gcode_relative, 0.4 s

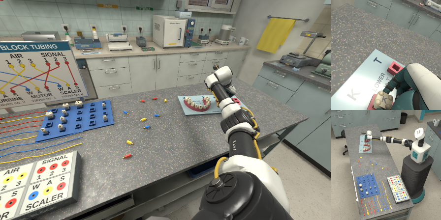R 308 -859 944, 22 -13 -97, -51 -86 0, 14, tips 15 26 124, 15 65 125, 7 45 63, -10 42 56, -22 42 51. Base. Head -46 35. Camera 98 -70 1385, 51 -58 -63, -71 -70 6

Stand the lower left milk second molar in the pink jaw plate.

G91 G1 X0.0 Y0.1 Z-10.0 A0.0 B0.0 C0.0 S0.3
